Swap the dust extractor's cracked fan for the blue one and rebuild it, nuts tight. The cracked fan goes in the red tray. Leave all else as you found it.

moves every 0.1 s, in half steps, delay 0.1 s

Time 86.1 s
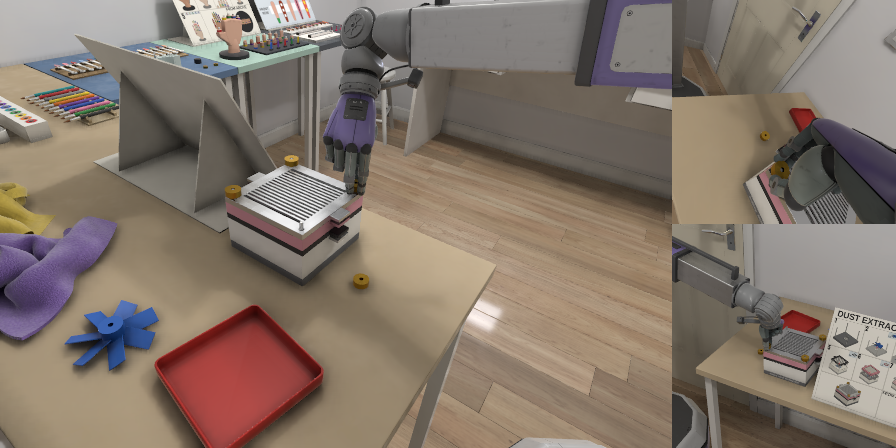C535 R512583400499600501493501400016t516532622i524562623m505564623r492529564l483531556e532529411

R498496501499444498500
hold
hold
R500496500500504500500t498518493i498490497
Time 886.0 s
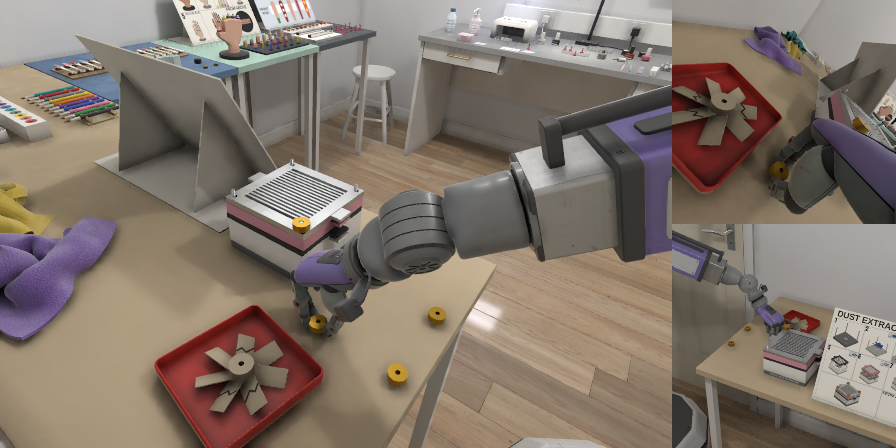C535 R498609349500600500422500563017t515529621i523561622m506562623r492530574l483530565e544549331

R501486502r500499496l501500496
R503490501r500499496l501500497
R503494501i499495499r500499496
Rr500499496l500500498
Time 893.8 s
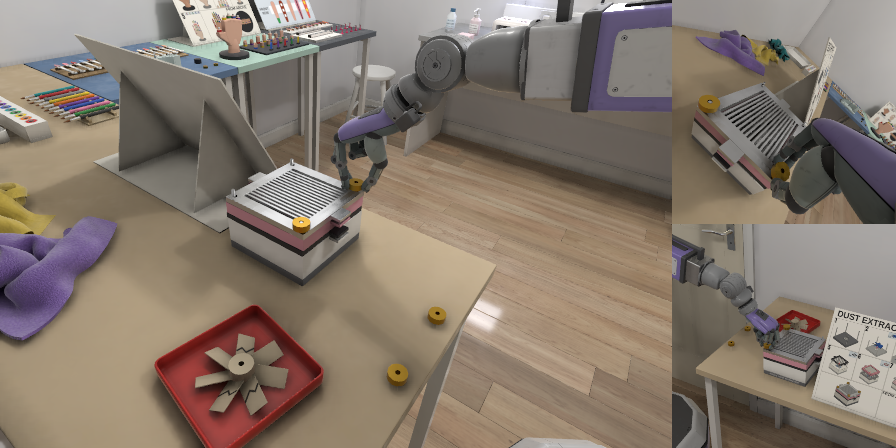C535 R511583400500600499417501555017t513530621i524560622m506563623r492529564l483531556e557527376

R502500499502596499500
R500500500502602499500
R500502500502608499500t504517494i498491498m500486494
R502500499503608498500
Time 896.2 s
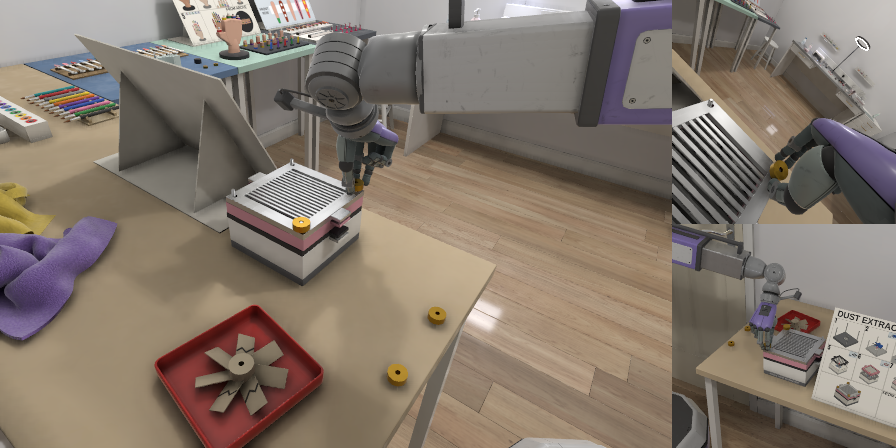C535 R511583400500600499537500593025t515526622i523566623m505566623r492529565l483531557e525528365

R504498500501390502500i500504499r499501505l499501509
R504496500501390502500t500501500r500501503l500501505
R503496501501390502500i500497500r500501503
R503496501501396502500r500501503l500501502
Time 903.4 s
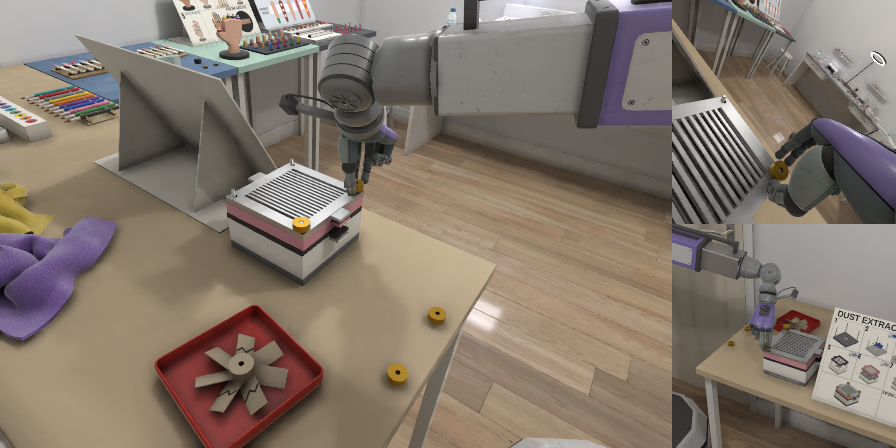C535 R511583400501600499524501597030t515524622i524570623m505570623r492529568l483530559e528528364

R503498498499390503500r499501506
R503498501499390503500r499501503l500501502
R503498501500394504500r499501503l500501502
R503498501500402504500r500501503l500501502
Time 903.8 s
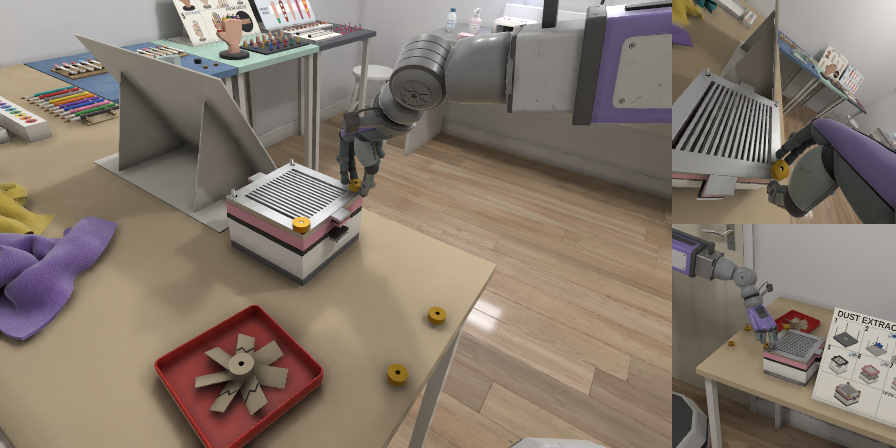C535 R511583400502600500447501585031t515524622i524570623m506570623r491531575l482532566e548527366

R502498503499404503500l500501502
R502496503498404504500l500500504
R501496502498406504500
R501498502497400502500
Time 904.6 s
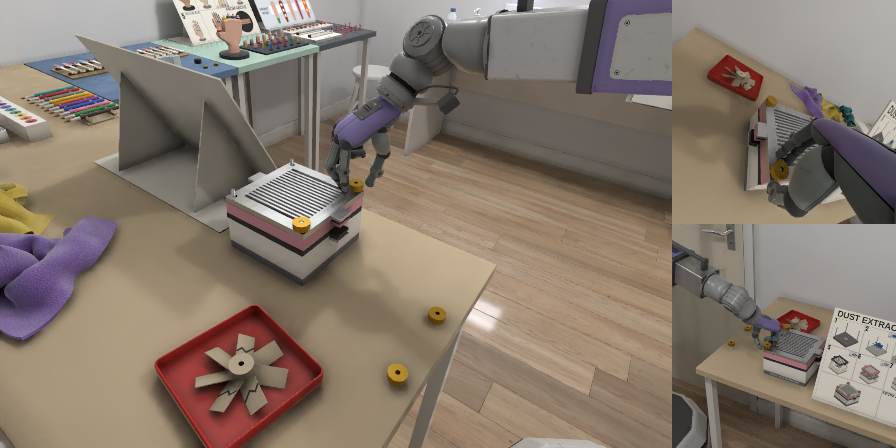C535 R512583400500600501411501455031t515524622i524570623m506570623r491532578l482532570e554528396

R501498502497390499500
R501500502497390499500
R500500500497390499500
R500498500498390497500
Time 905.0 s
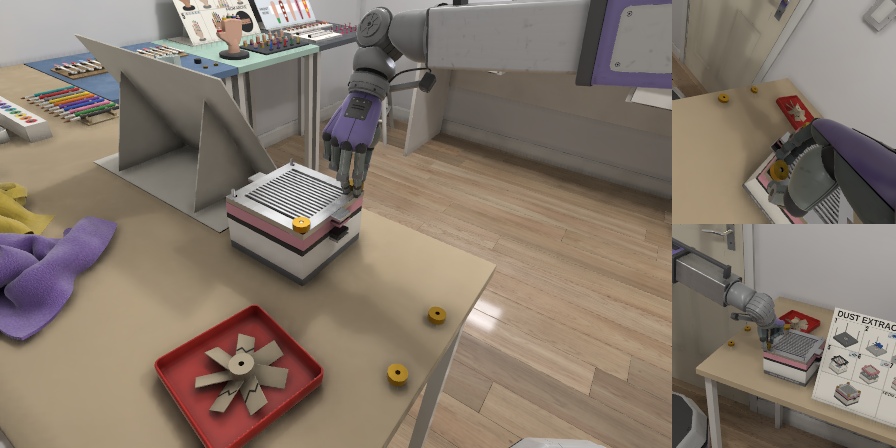C535 R512583400499600501471501404031t515524622i524570623m506570623r491532578l482532570e538528410

R500498500498402497500
R500498500498440497500
R502498499499478498500
hold
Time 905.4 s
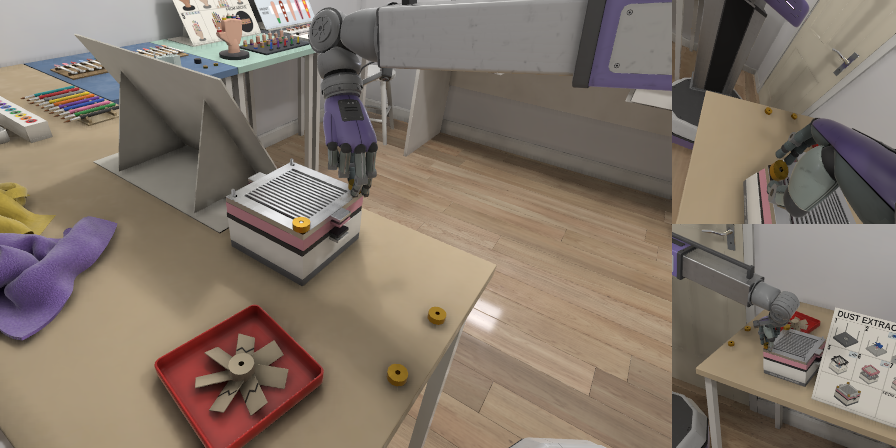C535 R511583400500600500527500404031t515524622i524570623m506570623r491532578l482532570e521529411

hold
Rt500501500i500498500m500499500
Rt500504500i500495500m500496500
Ri500495500
Rt500504500i500495500m500496500
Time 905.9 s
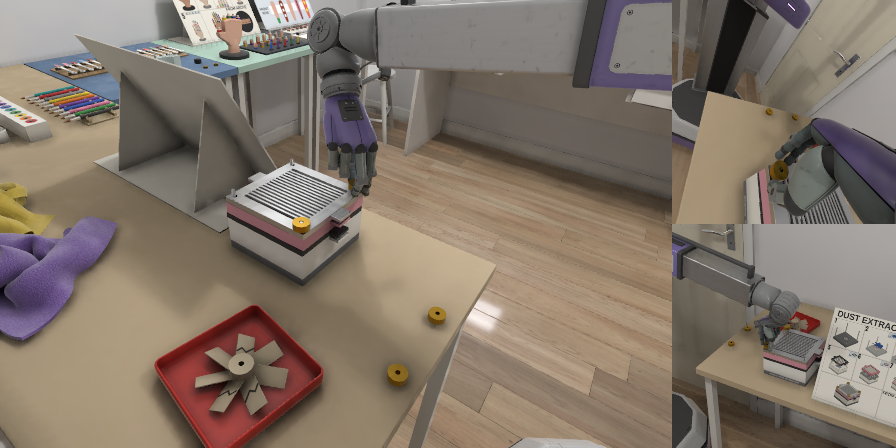C535 R512583400500600500527500404026t515526622i524567623m506568623r491532578l482532570e520529410

Rt500503500i500495499m500496500
Rt500503500i500494499m500496500
Rt500499500m500496500
Rt500504499i499499500m500499499
Rt501512496i498496499m500495498r500499496l501500498
Rt502520493i498492498m500492496l501499496
R500498500500510500500t502520492i498491497m499491496r500499496l502499496
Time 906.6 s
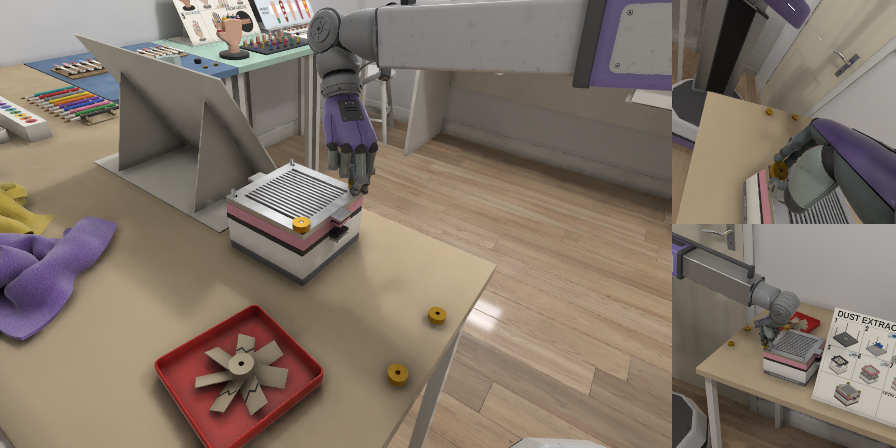C535 R512583400500600500527500404019t515529621i524563623m506564622r491531578l482532570e520529410

R502498499500548500500t502519493i499490497m499490496r500499496l502499496
R502498499500588500500r500499496l502500496
R502498499501606502500r500499496l501499496
R502498499501612502500r500499496l501499496
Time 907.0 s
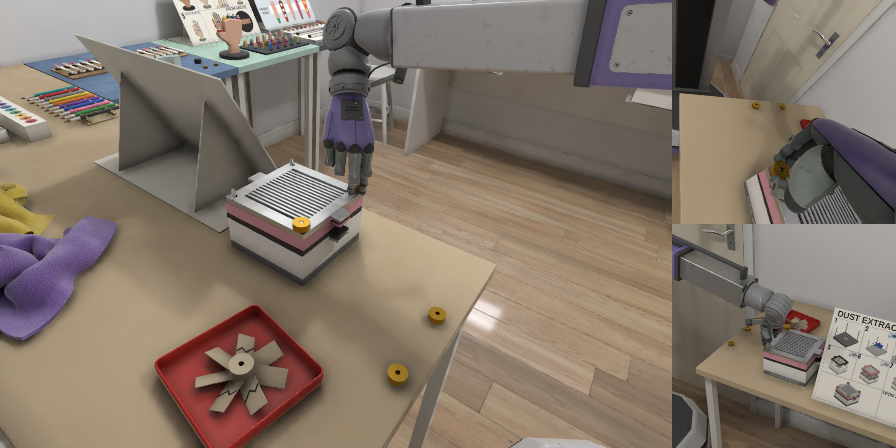C535 R511584400501600500485500401017t515531621i524562622m506563622r492530573l484531563e533529411

R502498499501612502500r500499496l500500497
R502498499499608503500
R502498499501610502500r500499496l500500498
R502498499501610502500
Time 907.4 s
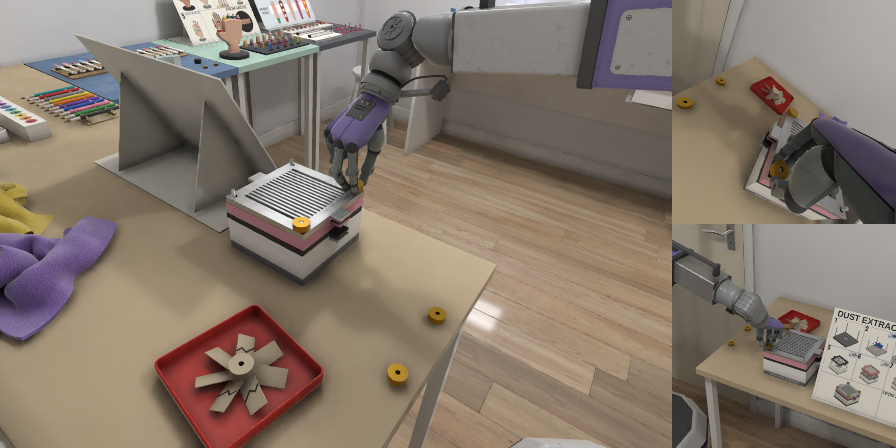C535 R511584400501600500424501435017t515531621i525562622m506563622r492529569l484530560e548529404

R502498499501610502500t503519493r500500496l500501498
R502498499503608501500
R502498499503604501500
R502498499503600501500i497490498r500500497
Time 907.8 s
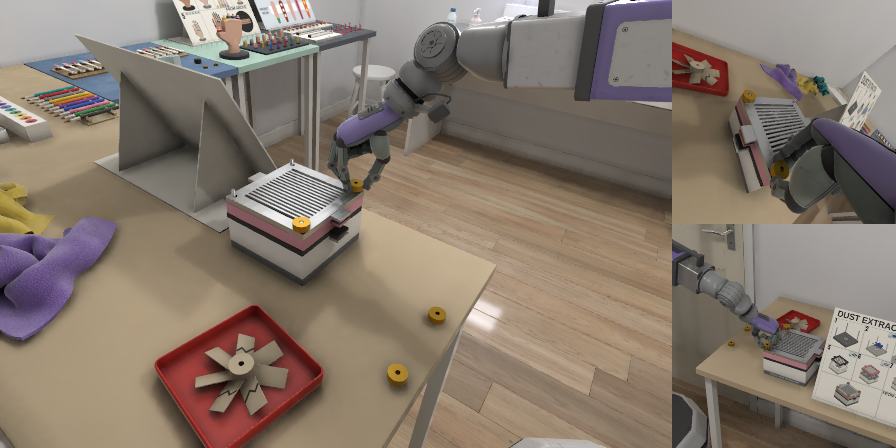C535 R512584400501600499400501510016t514531621i525562622m505563622r492529566l483531557e558528386

R502498499503594501500
R502498499504592500500
R502498499503594498500
R502498499502602499500
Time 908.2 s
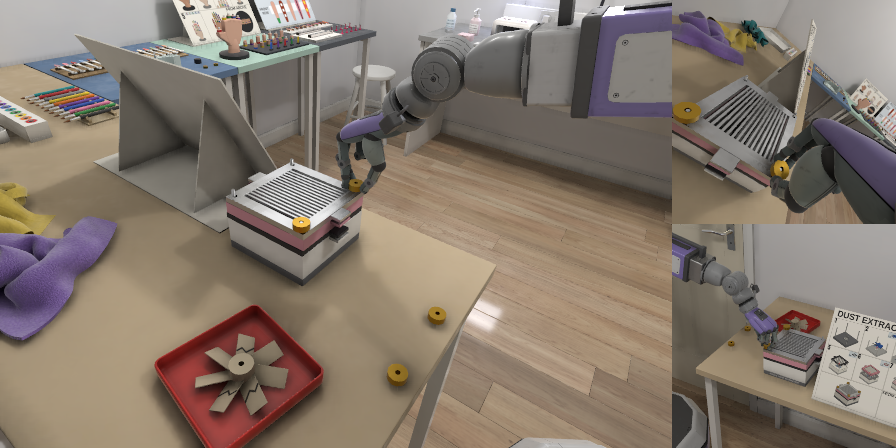C535 R511584400500600499430501572016t514531621i524562623m505563622r492529565l483531556e554528370

R503498501502608499500
R503498501503610498500
R503498501502612496500
R502498499501610497500
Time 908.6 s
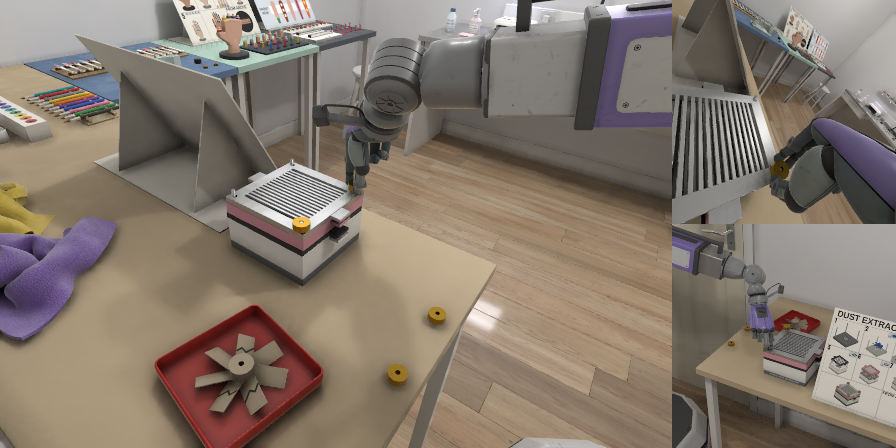C535 R511584400499600499500501600017t515531621i524562623m505563622r492529565l483531556e538528363

R502498499501610497500
R503498501499610498500
R503498501499610498500
R502498499499608498500
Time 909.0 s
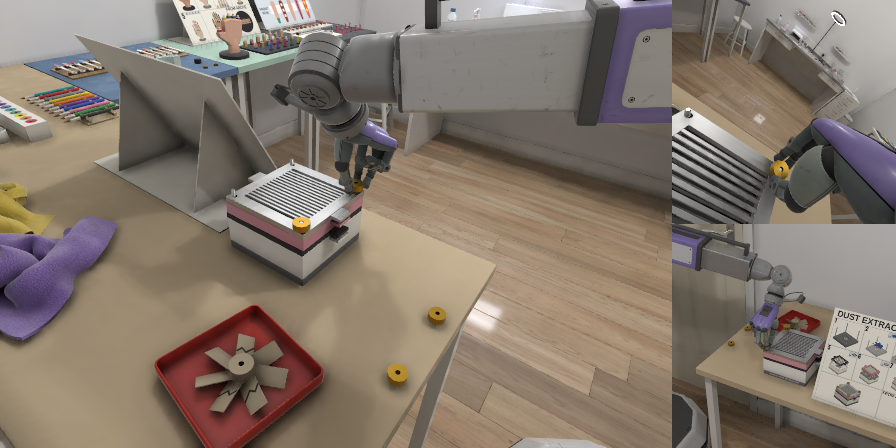C535 R511584400499600500579501561017t515531621i524562623m505563622r492529565l483531556e513529372

R502498499499590498500
R502498499499548498500
hold
hold
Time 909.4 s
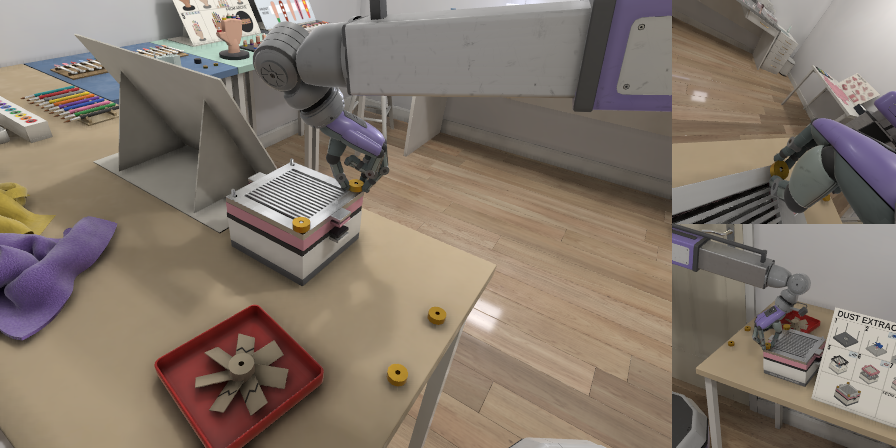C535 R511584400500600501599500514017t515531621i524562623m505563622r492529565l483531556e507529381

R502496499498496501500t502515495i498492498m500493497
R502496499498484501500t501506498i499497499m500497499r500500499
R502496499500448500500t500499500i500501500m500501500r500500501
R503496501500412500500r499500500
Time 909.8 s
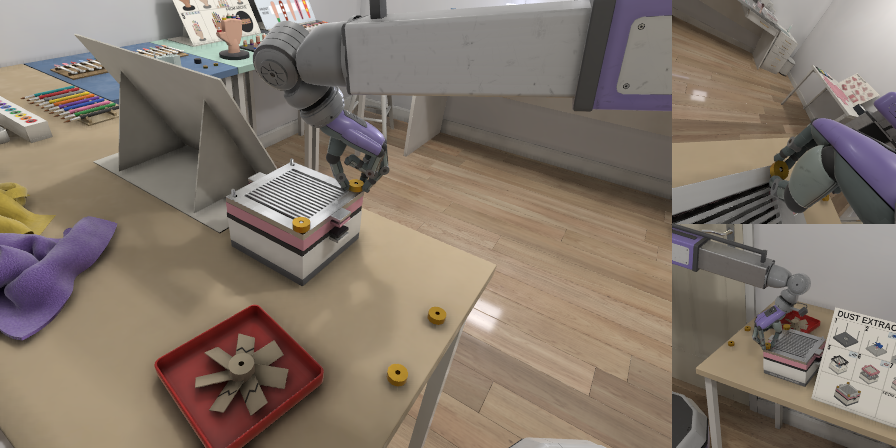C535 R511584400500600500598500519018t515531621i524563623m505563622r492529565l483531556e507529380

R503496501500394500500t499499500r500500499
R502496499500390500500i499500500m500501500r500500499
R502496499501386502500t499498500i500502500m500503500
R502498499501386502500t499495500i500506500m500506500r500500503l500500502
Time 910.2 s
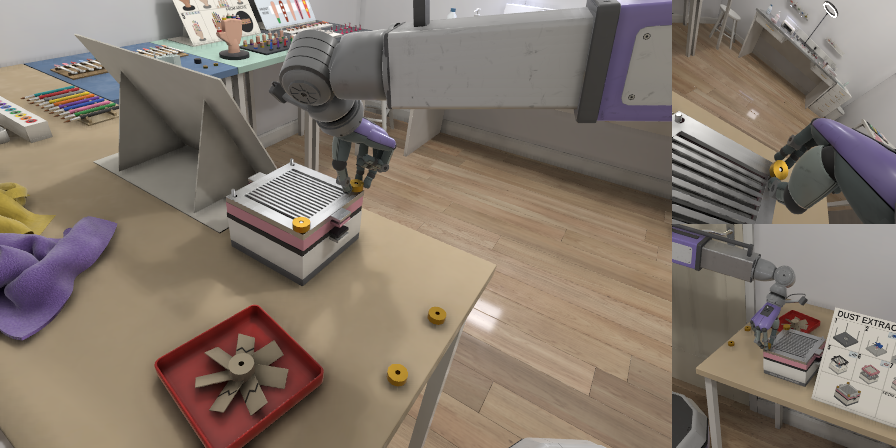C535 R511583400501600499556501583022t515529621i523565623m505565622r492529565l483531557e524528365

R503498501501388502500t500496500i500507499r500500505l500499506
R503498501501388502500i500505500m501503500r499502509l499500510
R503496501502388503500i500501500l500500506
R502496499502390503500r500502505
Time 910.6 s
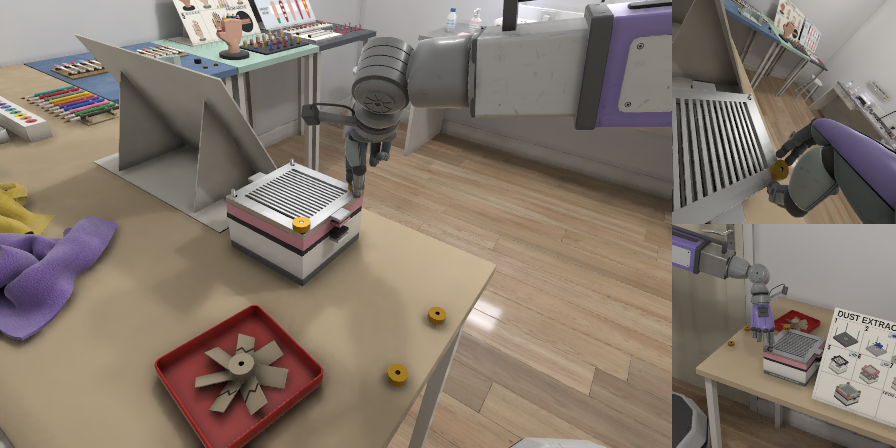C535 R511584400501600498489502599031t515525622i524571623m506570622r492529571l483530562e540528363

R503496501502394503500r500501503l500501502
R504496502500400504500r500501503l500501506
R502496503500404504500
R502496503500404504500l500501504
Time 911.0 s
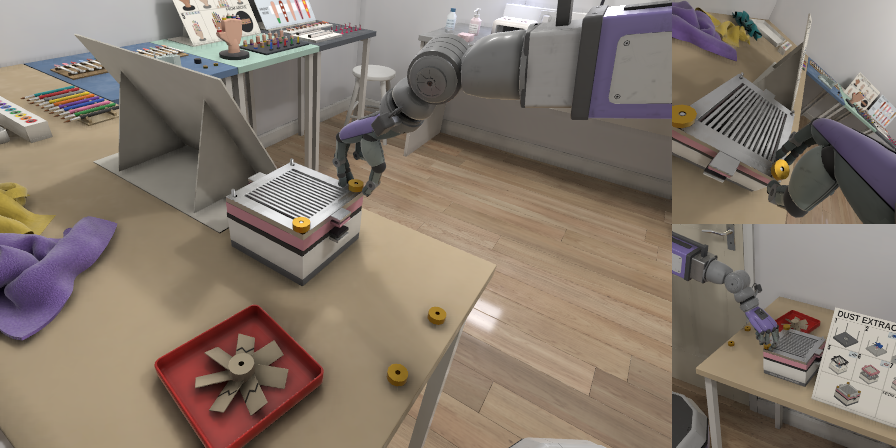C535 R512584400502600499423502564031t515524621i524571623m506570622r491531577l482531567e555527372

R502498503501400502500
R501498502501396502500
R499498503499390503500
R500496504499388503500
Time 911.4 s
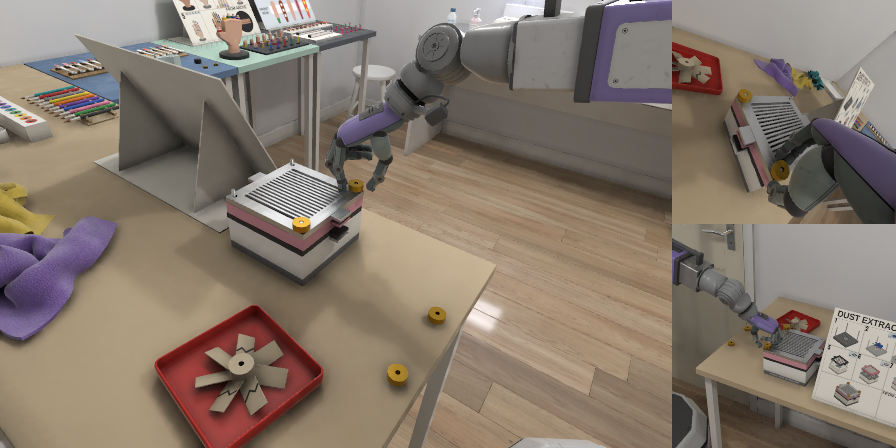C535 R512583400501600500400501498031t515524621i524571623m506570622r491532578l482532570e557528388

R502498503498388501500
R501498502498388501500
R501500502498390501500
R501500502500390500500
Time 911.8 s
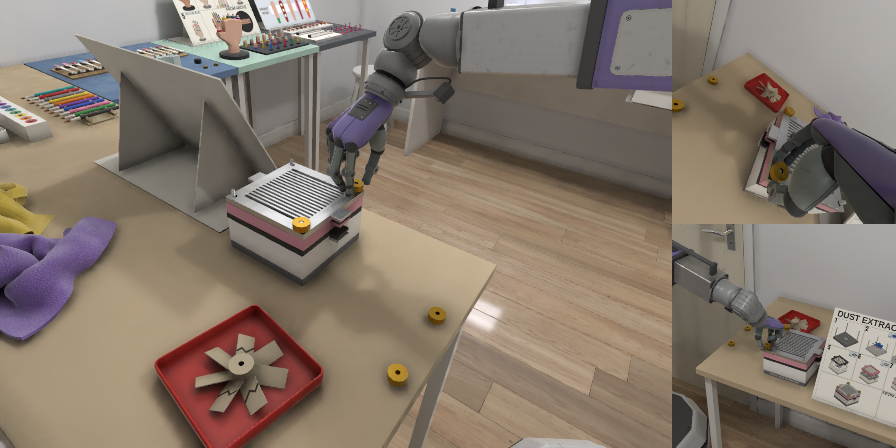C535 R512583400500600501433500426031t515524621i524571623m506570622r491532578l482532570e546528405

R501500502499390498500
R499500503499390498500
R499500503499410498500
R500500500500452500500
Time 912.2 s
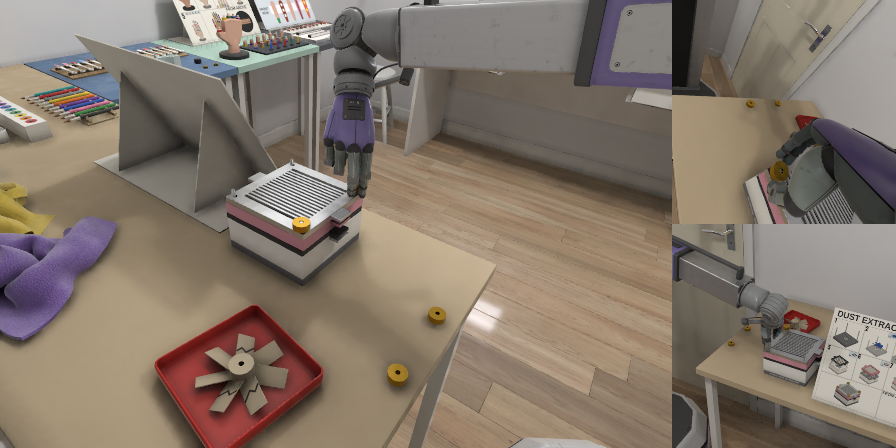C535 R512583400500600500506500400031t515524621i524571623m506570622r491532578l482532570e526529412

hold
R503498501
hold
Rt500502500i500497500m500498500
Rt500504500i500495500m500496500
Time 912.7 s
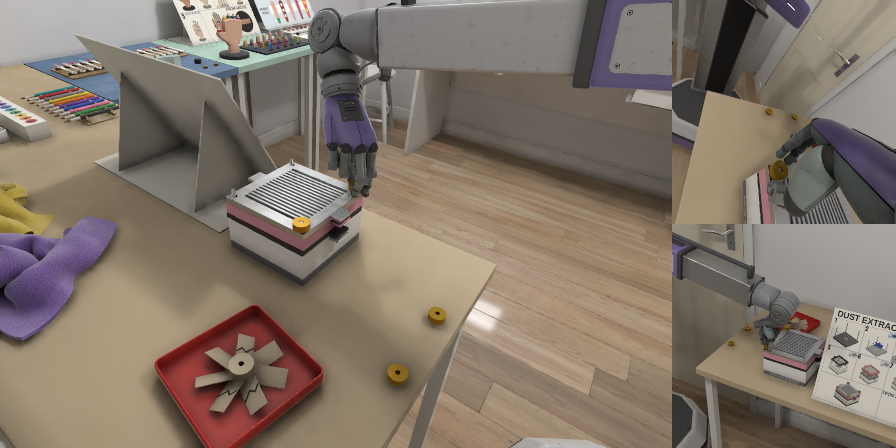C535 R511583400500600500527500404031t515524621i524571623m506570622r491532578l482532570e520529410

Ri500495500
Rt500503501i500495500m500496501
Rt500503501i500495500m500496501
Rt500504500i500495499m500496500
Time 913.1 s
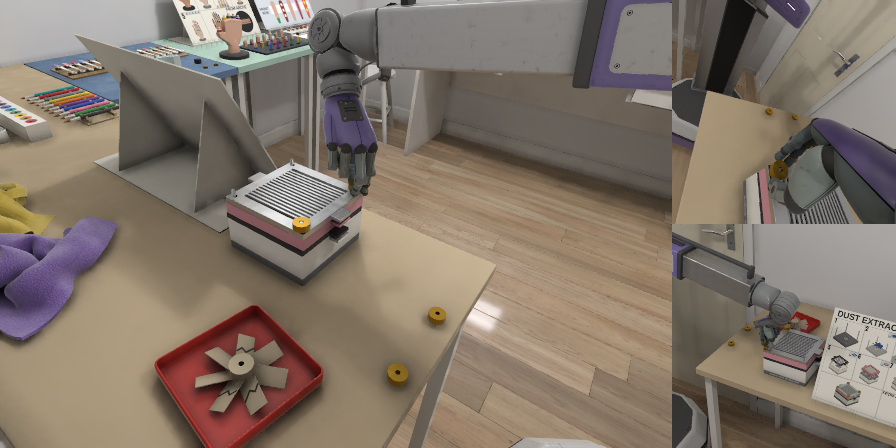C535 R511583400500600500527500404023t515528622i524565623m506566623r491532578l482532570e520529410

Rt499500500i500499500m500494500
Rt500508497i499496499m500496498r500499499
Rt501516495i499492499m500493497r500499496l501499497
Rt502517494i499491498m500493496l501499496
R503498501500520500500t502515495i499492498r500499496l502499496
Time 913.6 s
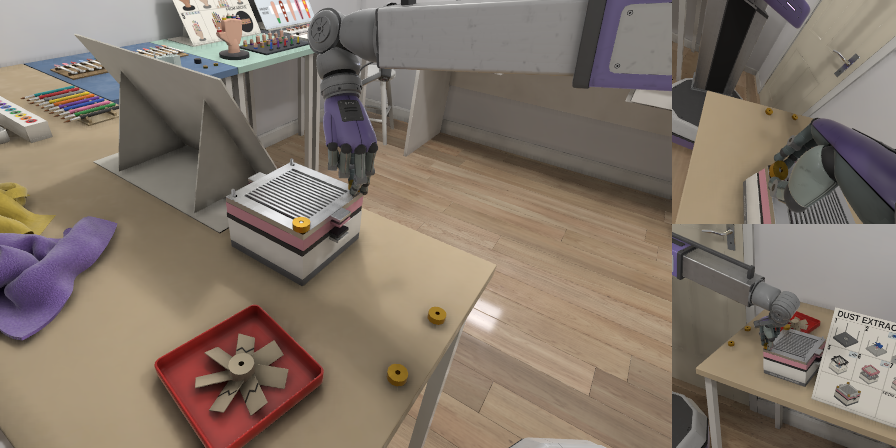C535 R511584400500600500527500404019t515530622i524563623m506563623r491531578l482532569e520529410

R503498501500562500500m499492497r500499496l502500496
R503498501500594500500t502515495i498491498m499491497r500499496l501500496
R502498499500606500500t503517494i498490498m499490496r500499496l501499496
R502498499500610500500t503519493i498489497m500489496r500499496l500499496
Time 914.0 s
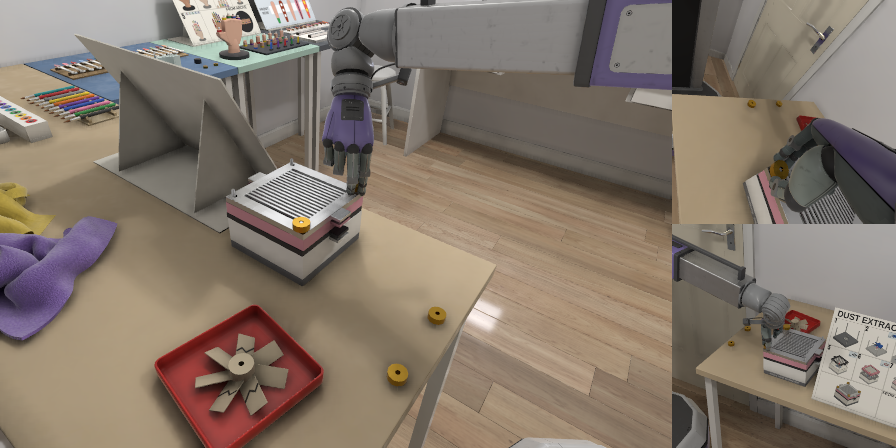C535 R511584400500600500488500401017t515531622i524563623m506563623r492530573l484531564e530529412

R502498499501612502500t503521492r500499496l500500496
R502498499501612502500r500499496
R504498500501612502500r500499496
R504498500501610502500t504521492r500500496l500500498
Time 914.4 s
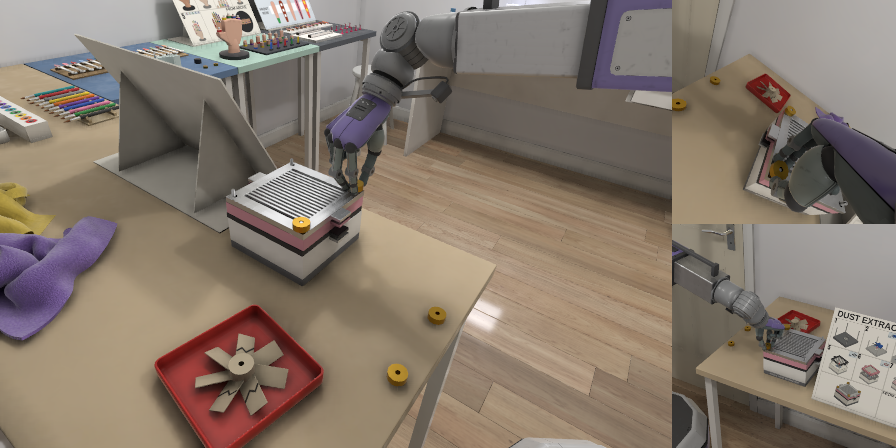C535 R511584400501600500420501440017t514530622i525562623m506562623r492529569l483531559e549529403

R502498499503608501500
R502498499503608501500
R503498498504602502500i497489497m499489495r500500497
R503498498504596502500
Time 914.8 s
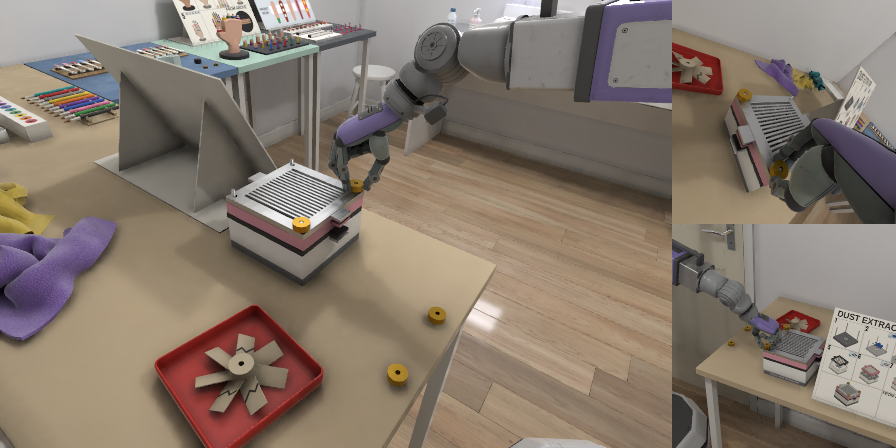C535 R511584400501600499401502516017t515531622i525562623m507563623r492529566l483531557e558528384

R501500497503594501500
R501500497502592499500
R502498499502598499500
R500498500502606499500
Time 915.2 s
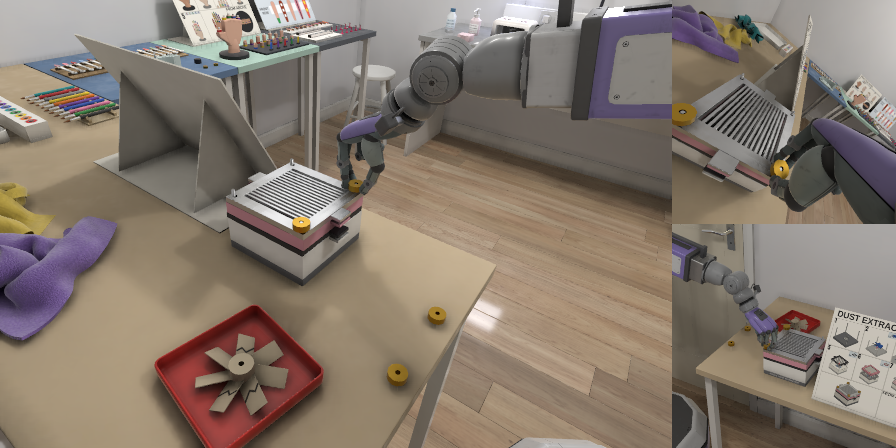C535 R512584400500600499434501575016t515532621i524563623m506563623r492528564l483531556e554528369

R500498500502610499500
R500498500502610499500
R500498500502610499500
R500498500502612499500
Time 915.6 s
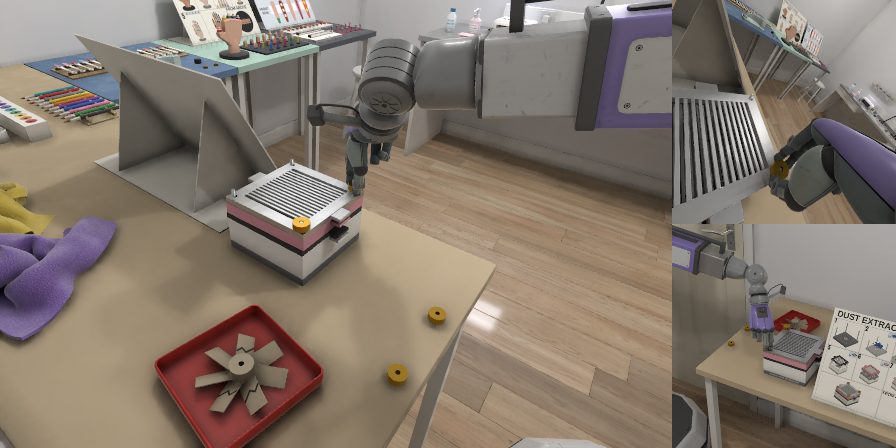C535 R512584400499600499506501600016t515531622i524563623m506562623r492528564l483531556e537528363

R500498500501610497500
R501498502501610497500
R501498502499610498500
R503498501499608498500
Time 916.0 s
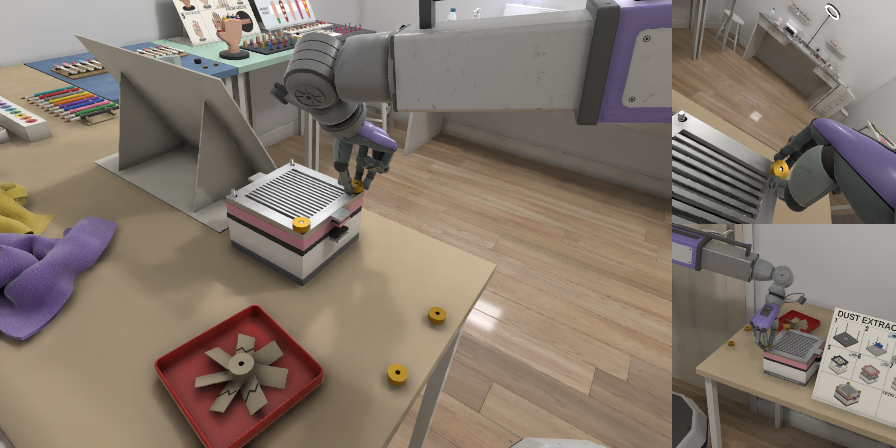C535 R511584400499600501577500564016t515531622i524563623m506562623r492528564l483531556e516529369

R503498501498578497500
R501498502498536497500
Rt503519493i498488497m500491496
Rt502513496i498491498m500493498
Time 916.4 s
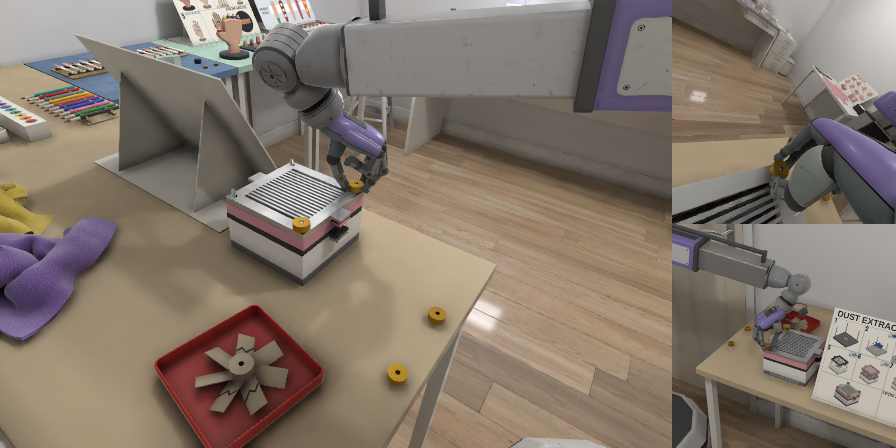C535 R511584400501600501599499514016t515531622i524563623m506562623r492528564l483531556e507530381

Rt502512496i498492498m500494498
R502496499498496501500t501506498i499496499m500497499r500500499
R502496499498492501500t500501500i501500500m500500499r500500501
R503496501501462502500t500500499r499500500
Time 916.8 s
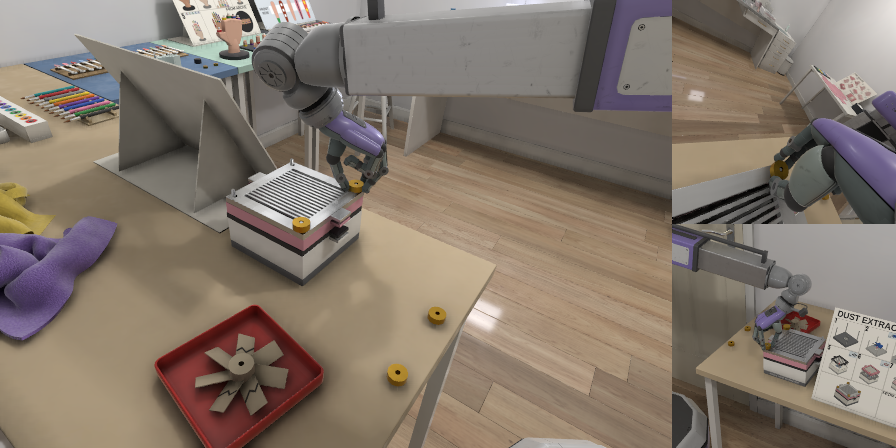C535 R511584400500600500599500515018t515530622i524563623m506563623r492528564l483531556e507529381

R503496501501422502500t500499500i500501500m500501500r500500499
R503496501500398500500r500500499
R502498499500392500500t500499500i499502500m500502500
R502498499501392502500t499495500i500505500m500506500r500500502l500500502
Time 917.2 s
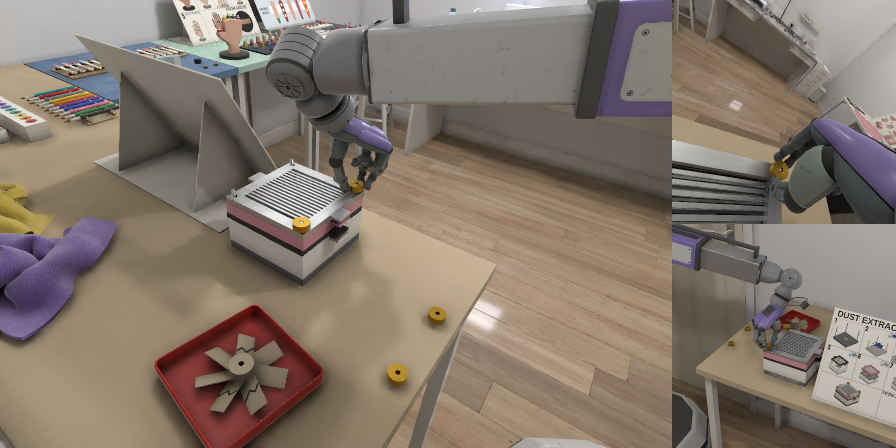C535 R511583400500600499580500559021t516528622i524564623m506565623r492528565l483531556e514529371

R503498498501392502500i500505500r500501506l500500505
R503498498501392502500t499497500i500504500l500501510
R503498501501390502500m501501500l500501507
R503498501501390502500r499502505
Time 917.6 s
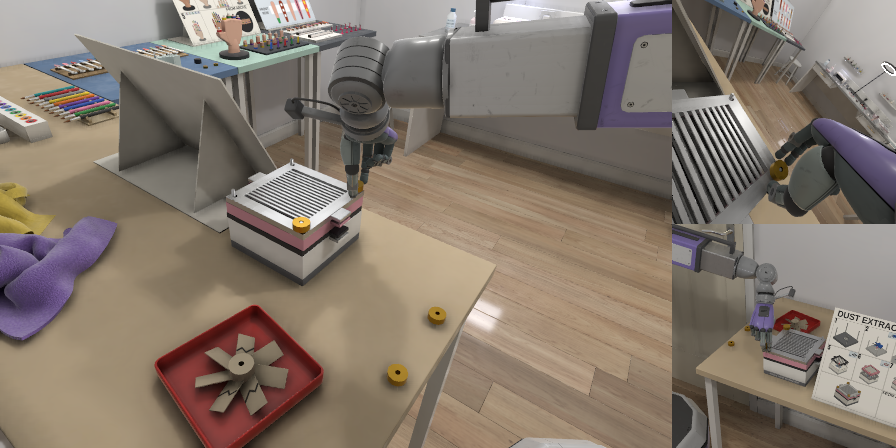C535 R511584400501600499514501599031t515524622i524569623m506570623r492529570l483531561e534528363

R503498501499390503500r499502505l500500502
R503498501499396503500l500501502
R503498501500402504500r500501503l500501502
R503498501498406504500r500500502l500501505
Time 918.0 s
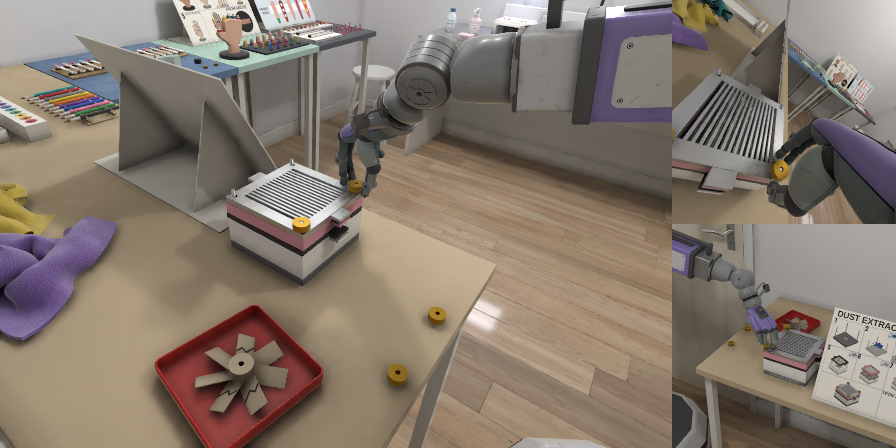C535 R511584400502600500439501579031t515524622i524570623m507570623r491531576l482531566e552527368

R502498503498406504500
R502498503498404504500
R501498502497398502500
R500498500497392502500
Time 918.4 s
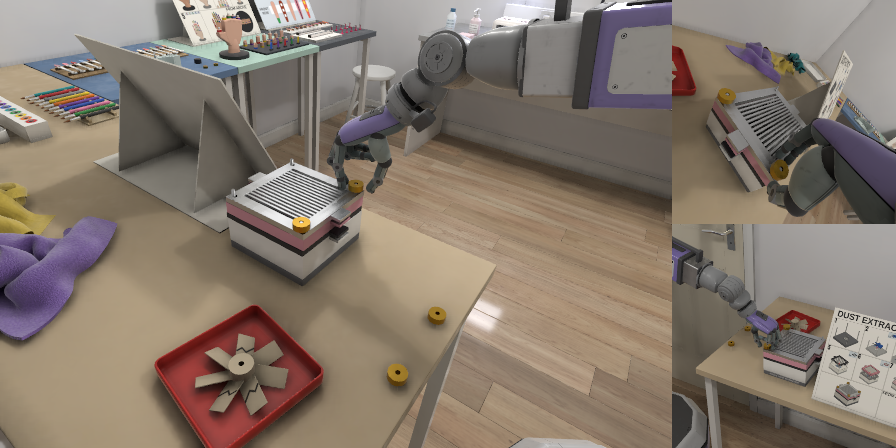C535 R512584400501600501402501522031t515524622i524570623m507570623r491531578l482532570e558528382

R499498503497390502500
R499496503497392502500
R500496500497390499500
R500498500497390499500
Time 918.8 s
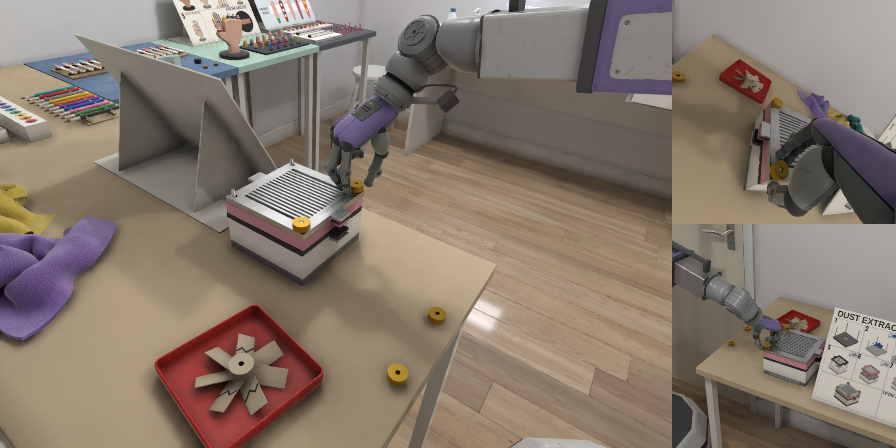C535 R512583400500600501416501446031t515524622i524570623m507570623r491531578l482532570e551528401

R501500502496390498500
R501500502496390498500
R500498500499392498500
R500498500499402498500
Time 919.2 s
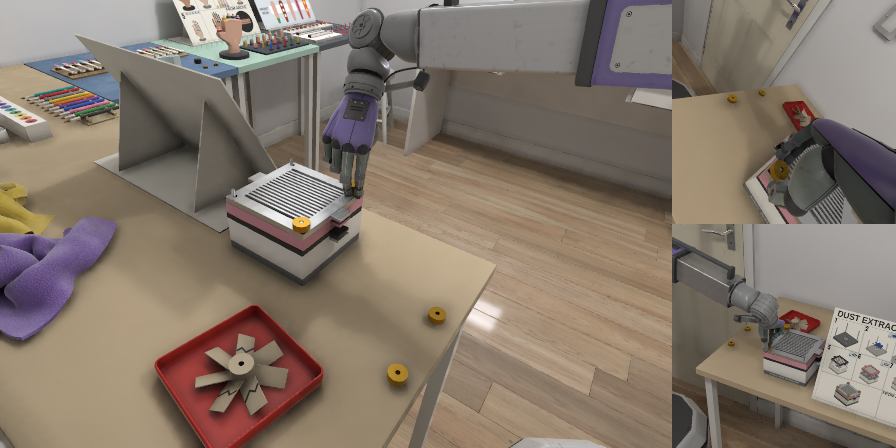C535 R512584400499600501481501402031t515524622i524570623m507570623r491531578l482532570e532529411

R500498500498438497500
hold
hold
Ri500499500m500499500
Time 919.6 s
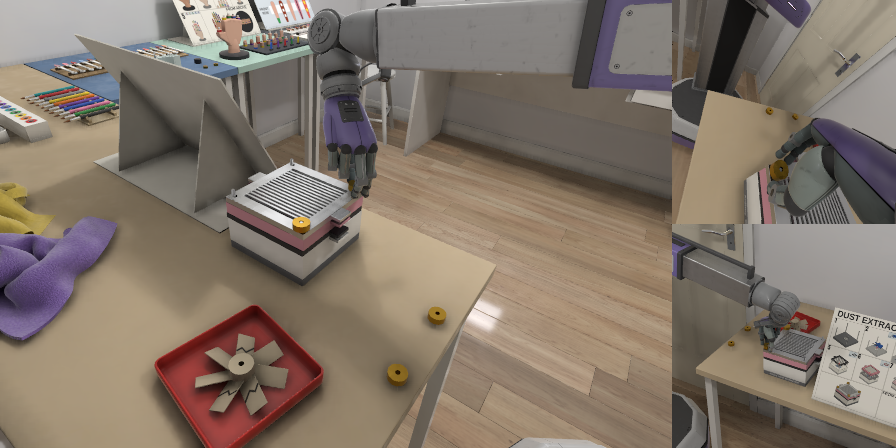C535 R511584400500600500527500404031t515524622i524570623m507570623r491531578l482532570e520529410

Rt500504500i500496500m500496500
Rt500505500i500494500m500495500
Rt500505500i500494500m500495500
Rt500505500i500494499m500495500
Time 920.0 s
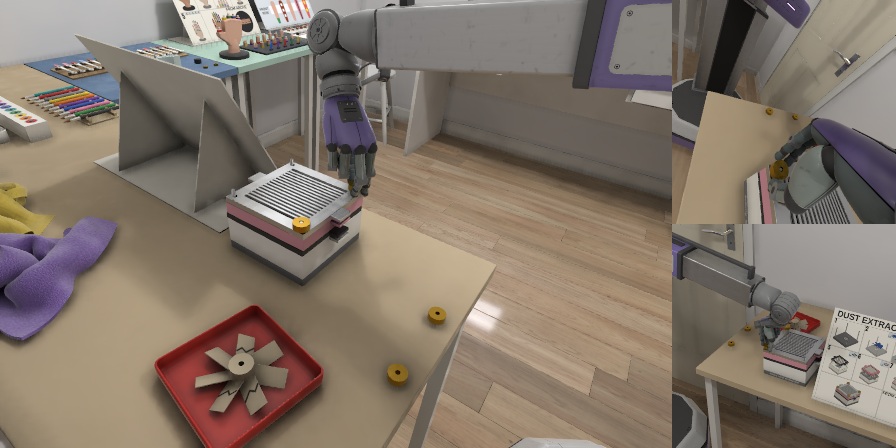C535 R511584400500600500527500404023t515528622i524566623m507566623r491531578l482532570e520530411

Rt500504500i500494499m500495500
Rt501504499i499497500m500498499
Rt501512496i498494499m499494497r500499496l500500498
Rt502519493i498491498m499491496l501499496
R502498499500528500500t502520492i498489497m499489495r500499496
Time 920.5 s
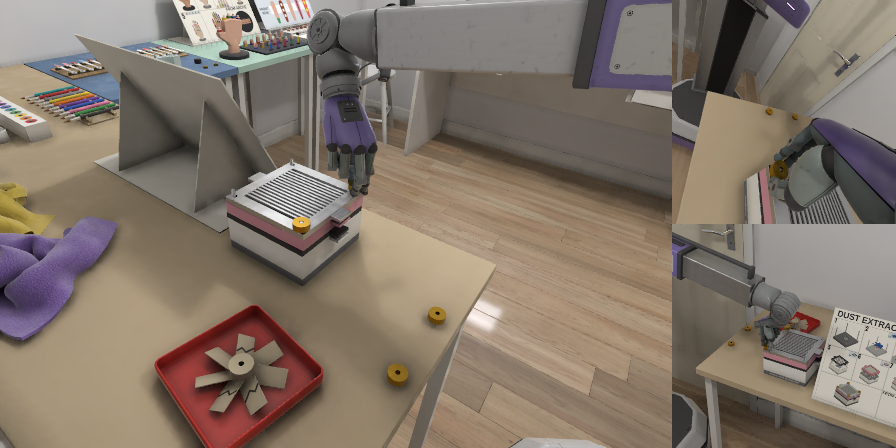C535 R511584400500600500527500404019t515530622i524563623m506564623r491531578l482532569e520530411

R502498499501570502500t503521492i498488497m500488496r500499496l502500496
R502498499501598502500m500489496r500499496l502500496
R502498499498608501500i498488497r500499496
R502498499499610503500r500499496l501499496
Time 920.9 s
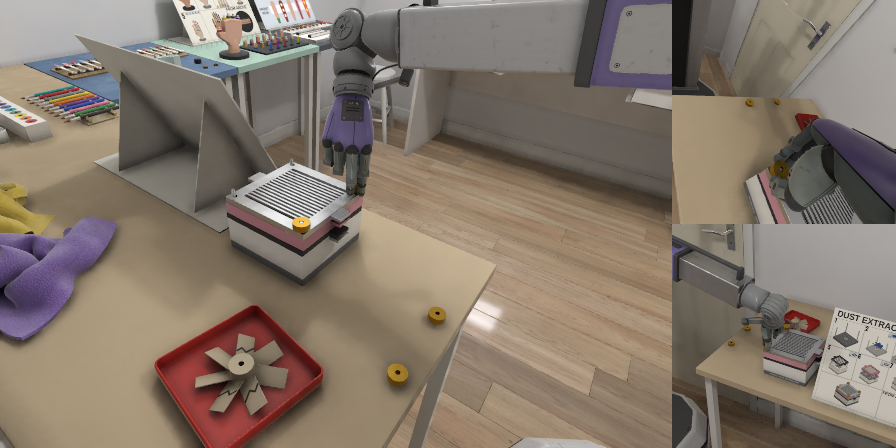C535 R511584400501600501484501401017t515531622i524562623m506563623r491530573l484531564e531529412

R503498501501610502500r500499496l500499496
R502498499501612502500
R502498499501610502500r500499496l500500498
R502498499501610502500t503521492m500490496r500500496l500501498
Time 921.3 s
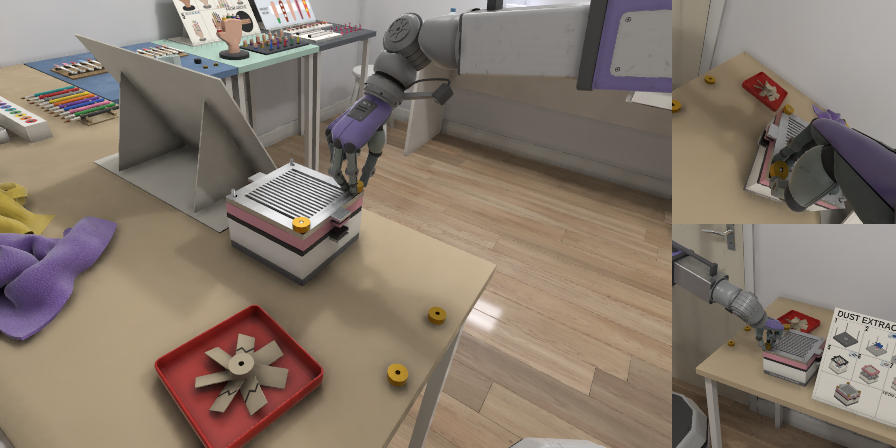C535 R511584400501600500418501443017t515531622i524562623m506562623r492529569l484530559e550529402

R503500501503610501500
R504500500503606501500r500500497
R503500498503600501500r500500497
R502500499503596501500
